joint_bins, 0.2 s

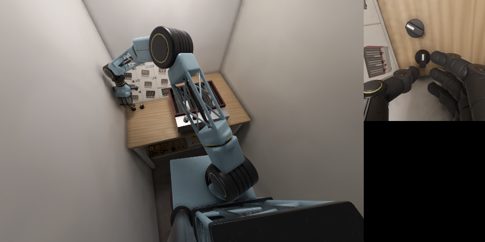R joints -22 51 29 78 -24 57 -119, 672 511 86, -2 2 -100, -99 11 3, 15, tips 0 -20 175, 30 18 178, 0 19 178, -30 17 178. Torso joints 496. Base. Camera 9 195 794, 53 -7 -84, -13 -99 0

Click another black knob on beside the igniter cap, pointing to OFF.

127 132 127 127 127 125 128 26 128 128 128 128 128 128 128 128 128 128 128 128 128 128 128 128
